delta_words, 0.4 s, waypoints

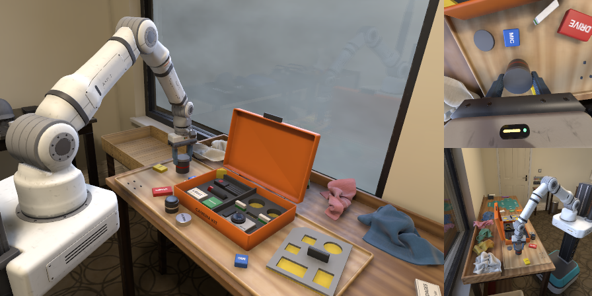R -137 568 1186, 0 100 0, -79 0 -61, 57. Camera 645, 2 39 92, 100 -5 0

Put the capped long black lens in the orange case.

R right 78 up 60 near 63 cw 3 close 10
